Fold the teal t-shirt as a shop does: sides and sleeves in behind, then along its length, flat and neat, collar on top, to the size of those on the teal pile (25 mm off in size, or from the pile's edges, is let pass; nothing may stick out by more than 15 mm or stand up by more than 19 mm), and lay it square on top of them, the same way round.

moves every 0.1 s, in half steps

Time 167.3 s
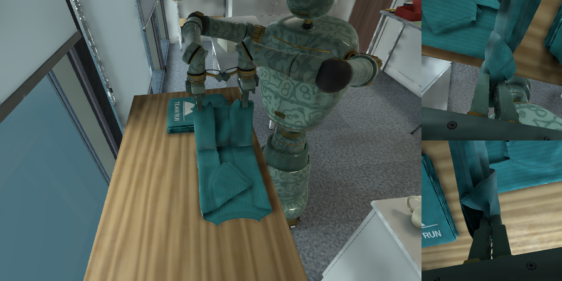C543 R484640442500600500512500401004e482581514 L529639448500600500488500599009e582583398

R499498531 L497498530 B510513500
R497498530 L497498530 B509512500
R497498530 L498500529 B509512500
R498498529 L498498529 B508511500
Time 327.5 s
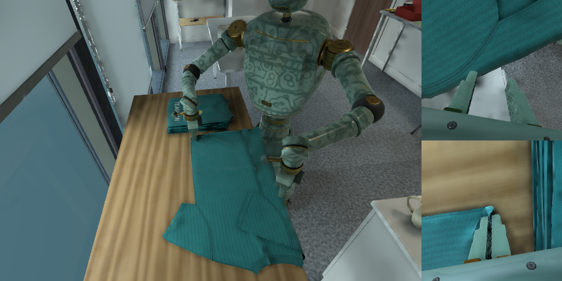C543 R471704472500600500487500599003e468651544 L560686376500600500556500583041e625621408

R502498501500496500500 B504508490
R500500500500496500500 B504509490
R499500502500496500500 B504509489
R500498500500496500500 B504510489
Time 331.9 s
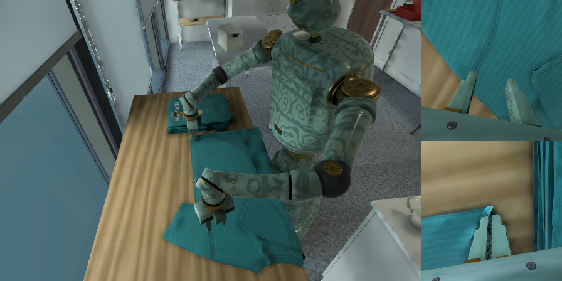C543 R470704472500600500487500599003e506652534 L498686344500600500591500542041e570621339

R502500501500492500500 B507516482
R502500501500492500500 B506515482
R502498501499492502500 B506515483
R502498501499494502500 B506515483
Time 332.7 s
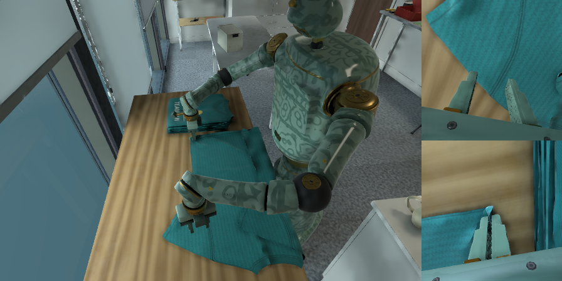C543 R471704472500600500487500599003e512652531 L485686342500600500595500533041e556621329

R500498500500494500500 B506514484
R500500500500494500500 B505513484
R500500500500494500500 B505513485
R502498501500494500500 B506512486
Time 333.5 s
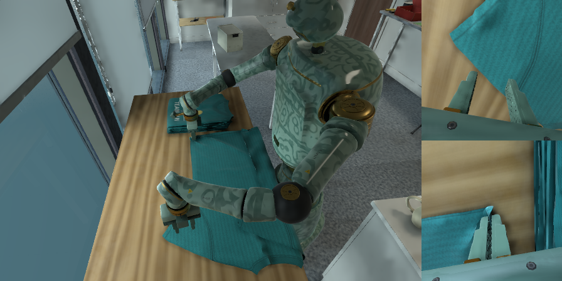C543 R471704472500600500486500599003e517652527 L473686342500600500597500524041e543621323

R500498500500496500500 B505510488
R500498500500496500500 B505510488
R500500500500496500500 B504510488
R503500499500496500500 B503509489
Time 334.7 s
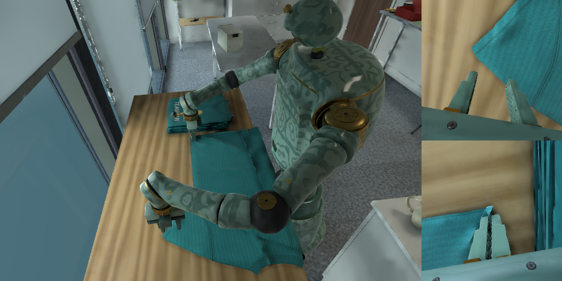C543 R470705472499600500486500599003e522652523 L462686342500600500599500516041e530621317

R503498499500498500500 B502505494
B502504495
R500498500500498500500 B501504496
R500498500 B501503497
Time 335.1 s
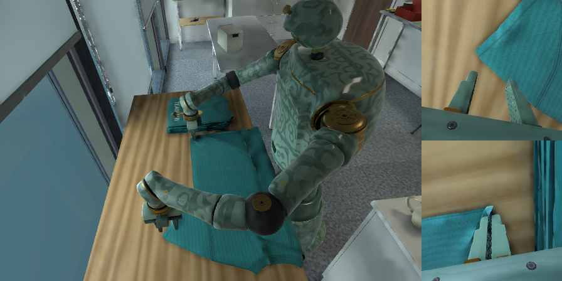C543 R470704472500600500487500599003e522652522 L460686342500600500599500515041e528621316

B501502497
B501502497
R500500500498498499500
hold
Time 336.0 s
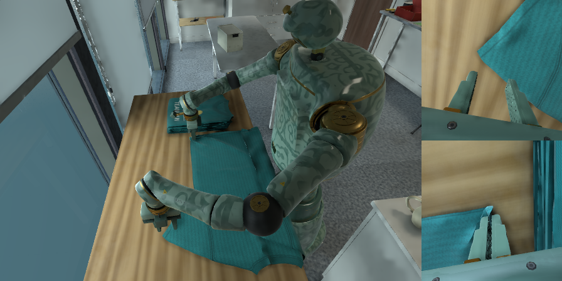C543 R470704472500600500486500599003e523652522 L459686342500600500599500514041e526621316

L499510502500500500503
R501500503 L498518503
L495524504501500498500
R500498504 L494528503
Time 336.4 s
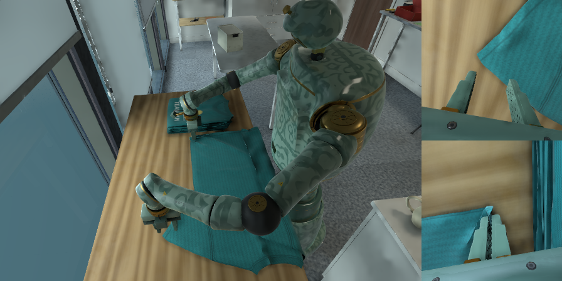C543 R471704472500600500486500599003e523652522 L459690343501600500599499514044e526623318

R498498503 L493530505499500497500
R498498503 L494532506
L494532506501500498500
R500500504 L494530503
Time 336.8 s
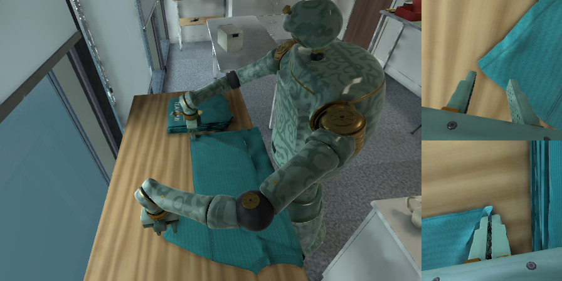C543 R470704473500600500486500599003e523652522 L457697344503600500599497514044e523626322

R500500504 L494530503
L494528506499500497500
R499498502 L494526506
R498498503 L496520503
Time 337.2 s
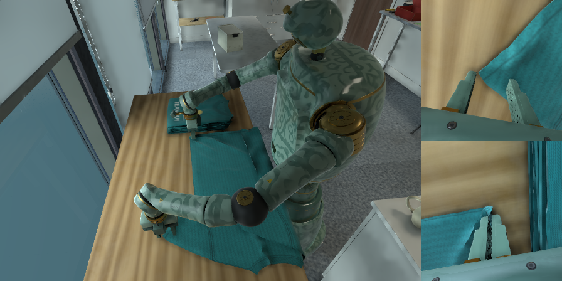C543 R470704473500600500486500599003e523652522 L456703345505600500599495514044e521630326

L499514502
hold
hold
R502500501
hold
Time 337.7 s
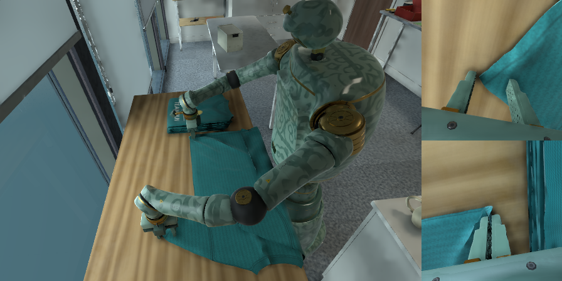C543 R470704474500600500486500599003e523652522 L455705345504600500599496514044e521631327

hold
hold
L500498500
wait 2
L500500500
L500502500
L502502501
hold
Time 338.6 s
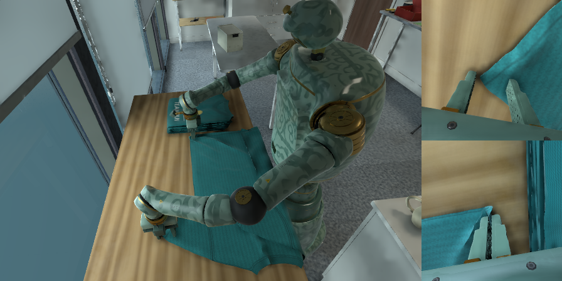C543 R470704474500600500486500599003e523652523 L455705345504600500599496514044e521631327

L503500499
hold
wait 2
L500502500
L500504500
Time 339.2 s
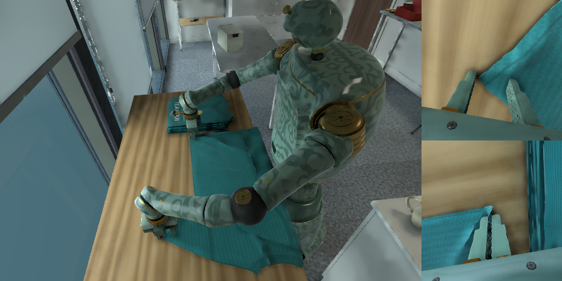C543 R470704474500600500486500599003e523652523 L455706345504600500599496514044e521631327

hold
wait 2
L502500501
L502504501
hold
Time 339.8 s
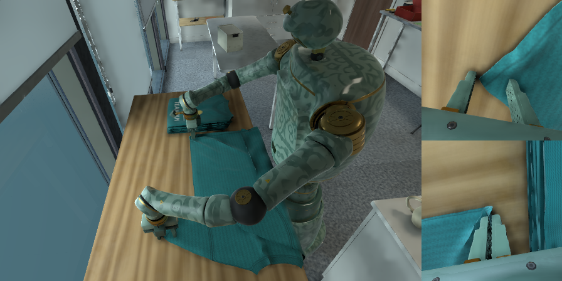C543 R470704474500600500486500599003e523652523 L455706345504600500599496514044e521632328

L500500500500500500503
hold
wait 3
L500502500
L502502501500500500495
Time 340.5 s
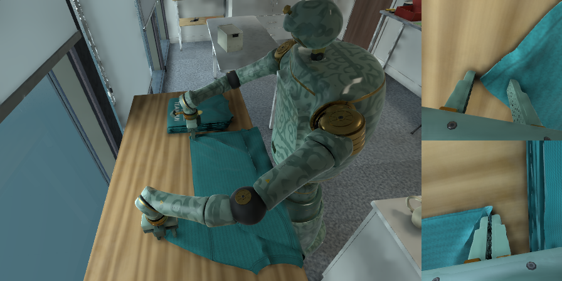C543 R470704474500600500486500599003e523652523 L455706345504600500599496514046e521632328

hold
L504502500500500500494
L506502501
L509502500500500500494
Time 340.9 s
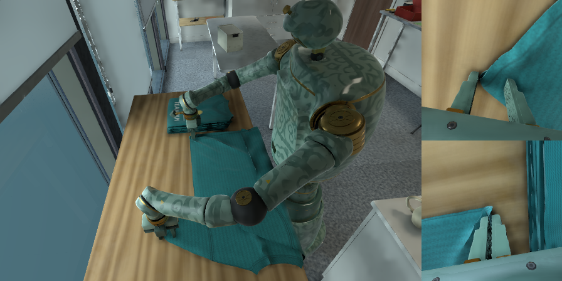C543 R470704474500600500486500599003e523652523 L456706345504600500599496514037e521632327

hold
L507502499500500500496
L507502499
L507502499500500500496
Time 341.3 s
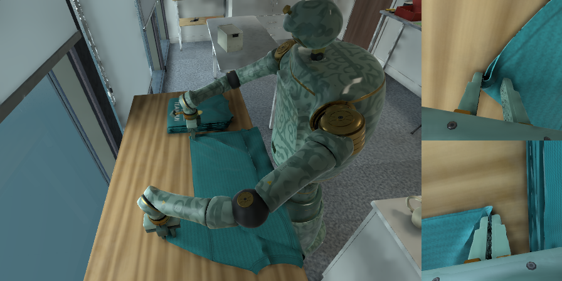C543 R470704474500600500486500599003e523652523 L457706345504600500599496514027e522632326

L506502501
L506502501500500500495
L507502499
L507502499500500500496
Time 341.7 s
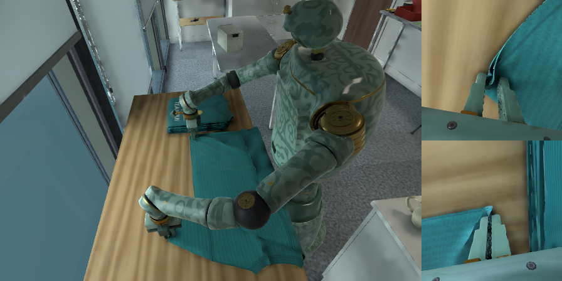C543 R470704474500600500486500599003e523652523 L458706346504600500599496514018e523632325

L507502499
L507502499500500500496
L507502499
L506502501500500500495
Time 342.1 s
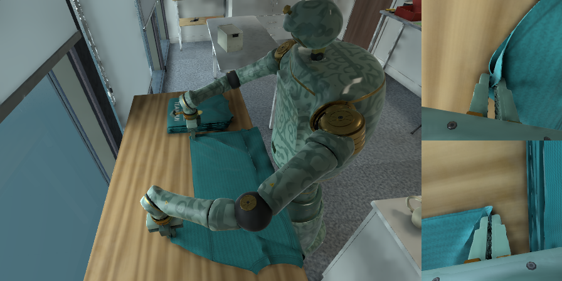C543 R470704474500600500486500599003e523652523 L459706346504600501599496514010e524631324

L506502501500500500495
L507500499
hold
hold
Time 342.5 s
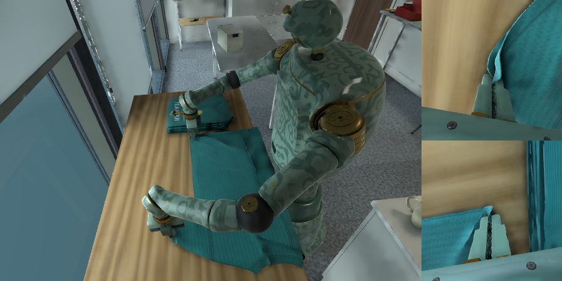C543 R470704474500600500486500599003e523652523 L460706346504600501599496514003e524631323

hold
L500498500
R501498498 L497496501
R502498497 L495492502499500502500
R502498497 L493490501500500504500
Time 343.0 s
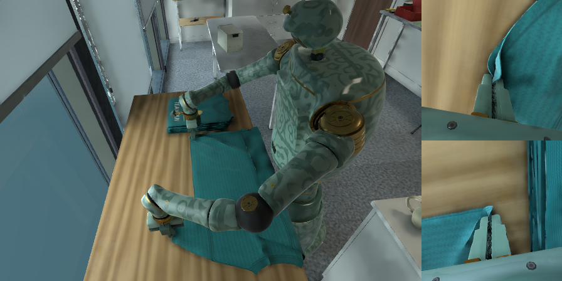C543 R470704473500600500486500599003e523652522 L460705346503600500599497514003e524631323

R502498497 L493488501
R502498497 L492488502
R504498497 L492486502499500502500
R504498497 L492488502498500503500
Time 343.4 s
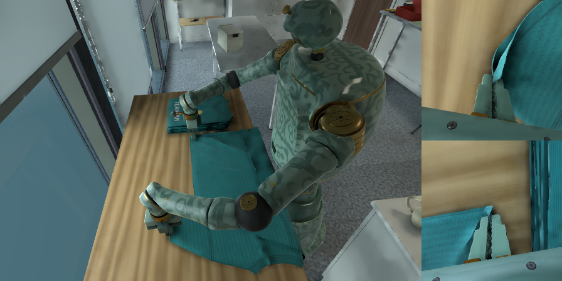C543 R470704473500600500486500599003e523652522 L458703346502600500599498514003e523630323

L495490502500500504500
R502498497 L497492501
hold
L499498502
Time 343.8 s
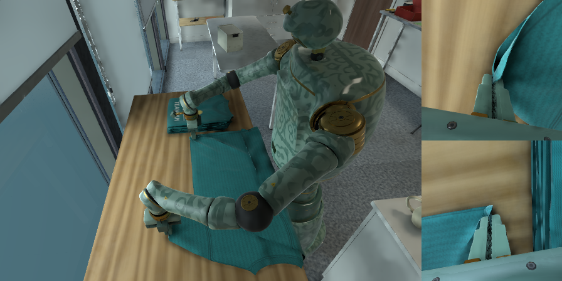C543 R470704472500600500486500599003e523651522 L457702347500600500599500514003e524629323

hold
hold
hold
R502496501500508500500 L507492499
R503492502500518500500 L512484500
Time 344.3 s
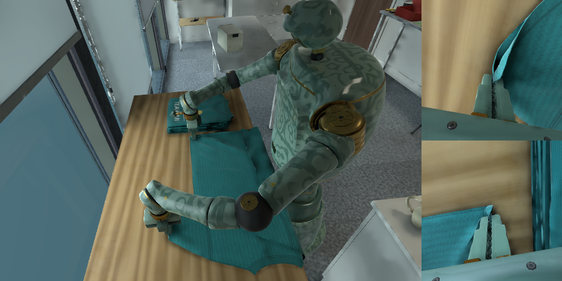C543 R470704472500600500489500599003e523651522 L457701347500600500599500514003e524629322

R506490501500522500500 L513480501500502500500
R506490501500522500500 L512480502
R503490502500522500500 L512482502
R503490502500522500500 L512482502500502500500
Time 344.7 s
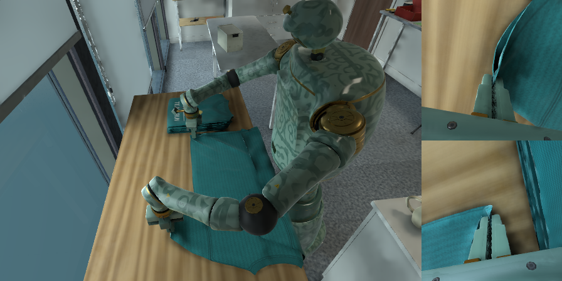C543 R471702473500600500505500600003e523650523 L460697347500600500599500513003e525627319

R504490500500522500500 L512480502
R506488501500522500500 L513480501500502500500
R506488501500522500500 L513482501
R503490502500522500500 L513482501e504484489
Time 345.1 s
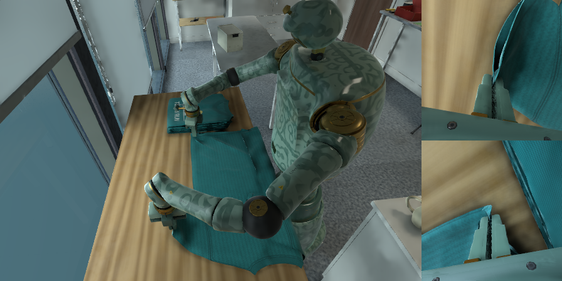C543 R472700473500600500519500598003e522649525 L462694347500600500599500512003e527625316

R503492502501522498500 L511480501500502500500
R506490501501522498500 L512480502
R506490501500524500500 L519482504500502500500
R508492502500526500500 L524484502500502500500
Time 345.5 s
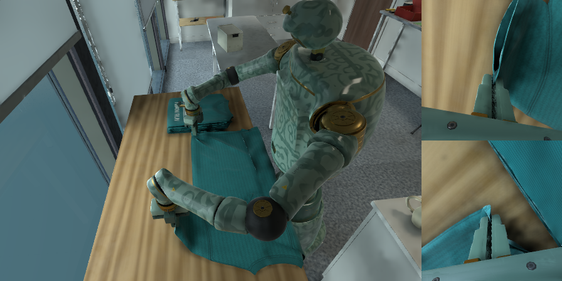C543 R473698473500600500537500593003e522647526 L465690348500600500599500510003e529622314

R511494501500528500500 L526484503500504500500
R511494501500528500500 L526482503
R511492501500528500500 L525482505
R510492503500528500500 L526484503501502498500
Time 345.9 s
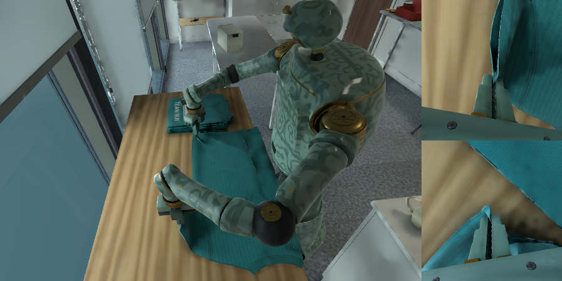C543 R475696473500600500555500583003e522646527 L470686348499600500600501509003e532620310

R508494502500528500500 L526484503501504498500
R509494500500528500500 L526484503
R511492501500528500500 L525484505500502500500
R510492503500528500500 L526482503500504500500
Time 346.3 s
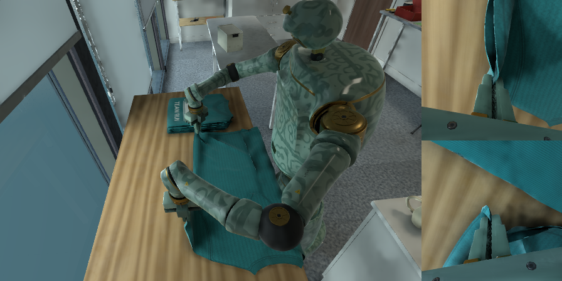C543 R477695474500600500571500570003e523645529 L476683349500600500600500507003e535619307

R510492503500528500500 L526482503
R508494502500528500500 L526484503500502500500
R508494502500530500500e504500505 L525484505500502500500
R509494500500528500500 L523484504
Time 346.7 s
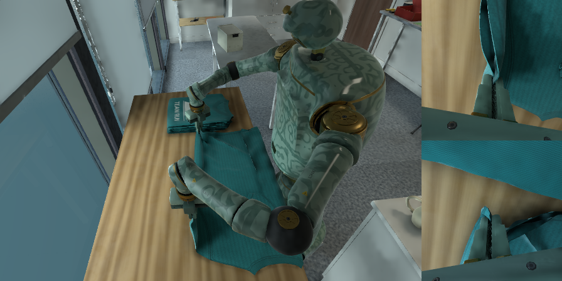C543 R479694474500600500585500553003e523644531 L481680350499600500600501505003e538617305

R506496501500516500500 L515490502
hold
R502498501 L500500500501502498500
hold
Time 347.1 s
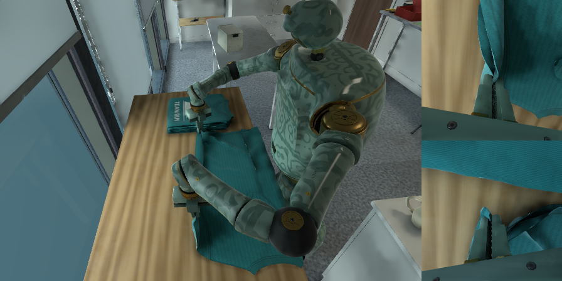C543 R479693474500600500588500547003e523643531 L483679350500600500600500504003e539616304

hold
L502498501
hold
R500500500
hold
B495496505
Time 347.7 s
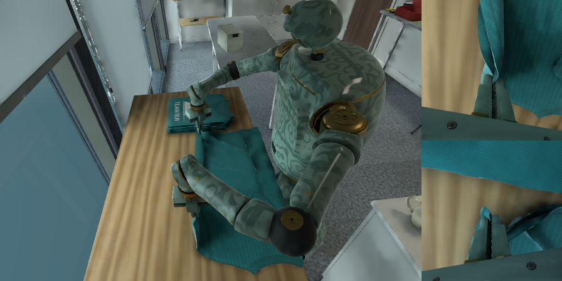C543 R479693474500600500588500547003e523643531 L483678350500600500600500503003e539616304

B487489513
B477481523
B469475531
B464470537
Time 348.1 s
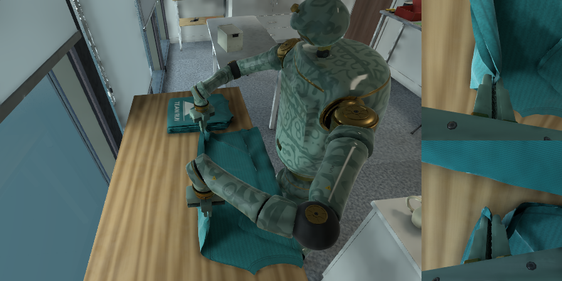C543 R485693474500600500585500553003e525643534 L496679350500600501600500509003e555616308

B462467539
B461467540
B463469538
B467472533
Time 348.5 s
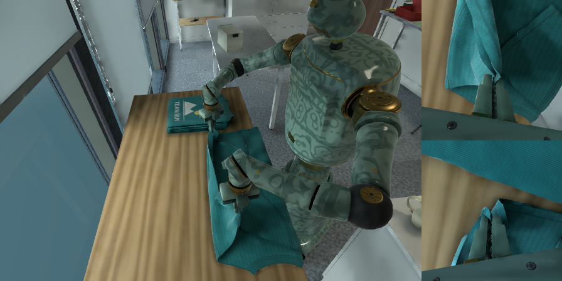C543 R496693476500600500578500562003e529643539 L521678354500600500598500521003e584616318

B474478526
B483486518
B492494508
hold
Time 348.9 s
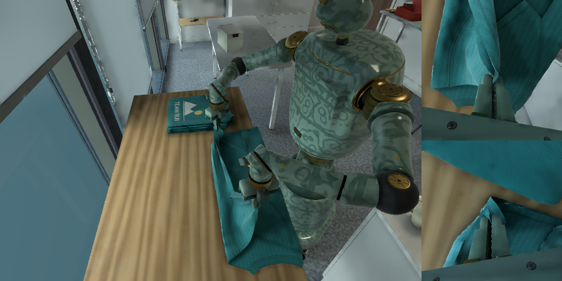C543 R501693477500600500575500566003e530643543 L533678357500600500596500526003e598616325

hold
hold
hold
hold
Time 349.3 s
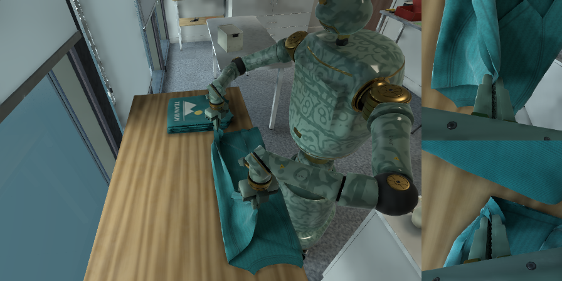C543 R500693477500600500575500566003e530643542 L532678357500600500597500526003e597616325

hold
hold
hold
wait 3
R502500501500516500500 L506504501498502503500
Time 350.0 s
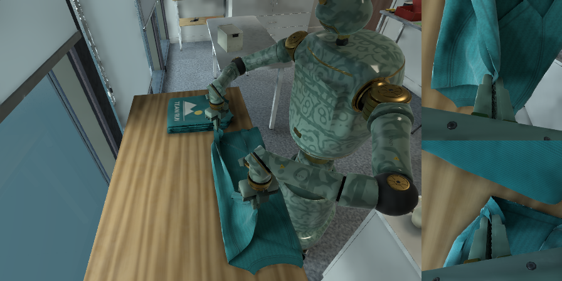C543 R500693477500600500576500565003e530643542 L532679357500600500597500526003e597616325

R504502500500530500500 L513510501498504508500
R506504501500536500500 L518512501498504508500
R506504501500538500500 L517512503500504509500
R505504503500538500500 L515512502500504509500
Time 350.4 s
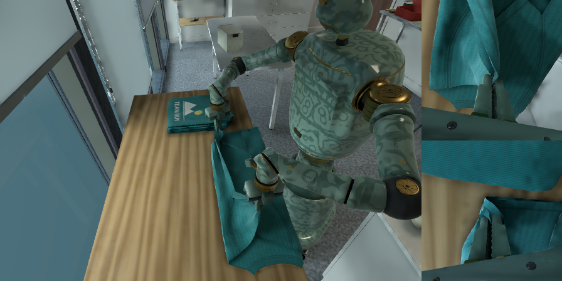C543 R501694477500600500590500543003e530643543 L535681357494600499597506523003e602618323

R506504501500538500500 L515512502498504508500
R506504501500538500500 L515512502498504508500
R506504501500538500500 L515512502497504510500
R505504503500538500500 L515512502497504510500
